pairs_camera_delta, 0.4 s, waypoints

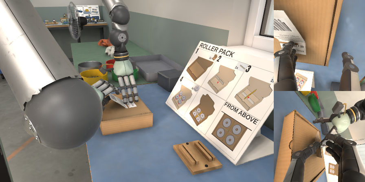R -104 19 818, 46 -12 88, 38 -87 -31, 17, tips 0 -8 145, 23 28 147, 0 26 147, -23 26 148. L -45 13 933, 10 95 30, -29 -26 92, 126, tips 0 75 145, 23 -75 146, 0 -74 146, -23 -74 147. Base. Camera 1234, -1 -92 -39

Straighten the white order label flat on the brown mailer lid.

R: position x=-14 y=+2 z=-5 rotation rx=-0.1 ry=+0.1 rz=+0.1 grip=-8 thumb thumb_x=+0 thumb_y=+0 thumb_z=-1 index index_x=+0 index_y=+3 index_z=+0 middle middle_x=+0 middle_y=+3 middle_z=+0 ring ring_x=+0 ring_y=+3 ring_z=+0 | L: position x=-1 y=+7 z=+9 rotation rx=+3.4 ry=-0.7 rz=+0.7 grip=-9 thumb thumb_x=+0 thumb_y=+0 thumb_z=+0 index index_x=+0 index_y=+17 index_z=+6 middle middle_x=+0 middle_y=+10 middle_z=+3 ring ring_x=+0 ring_y=+3 ring_z=+1 | base forward=+0 left=+0 turn_left=+0.0
